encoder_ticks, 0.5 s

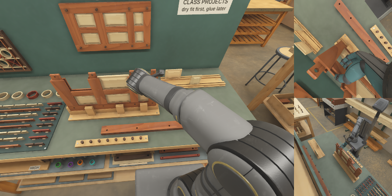R joints -14 -7 14 118 -33 35 -131, 491 131 1084, 98 -1 -19, -19 -3 -98, 25, tips 13 21 104, 20 59 105, 5 58 105. Torso joints 523. Base. Head -5 48. Camera 18 152 1494, 67 -6 -74, -9 -100 0
1886,1973,2203,3392,1676,2449,563,25,13,21,104,20,59,105,5,58,105,523,0,0,2048,1992,2595

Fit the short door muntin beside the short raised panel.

1895,2002,2219,3444,1591,2390,662,27,13,19,104,20,60,105,6,59,105,523,0,0,2048,1990,2595
